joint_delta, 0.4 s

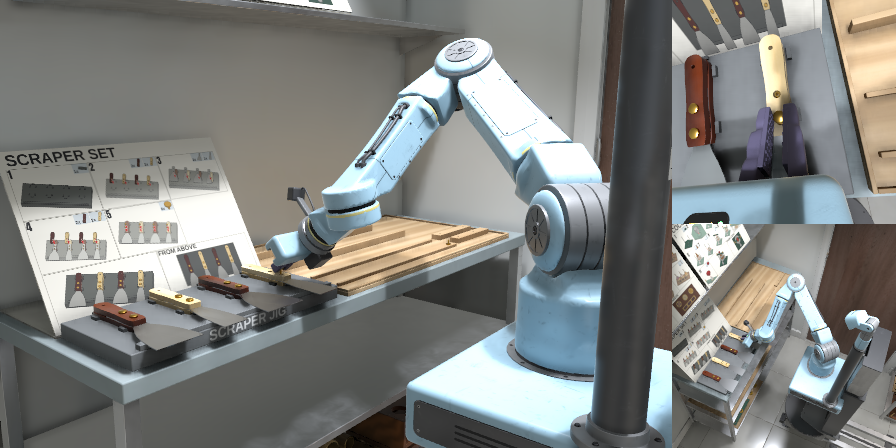R joints 41 58 64 137 -164 75 -79, 554 47 61, 78 1 -63, 0 -100 -1, 10. Torso joints 522. Base. Camera -248 843 363, 64 -74 -20, -76 -65 0

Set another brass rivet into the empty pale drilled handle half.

R502495503507503501503490
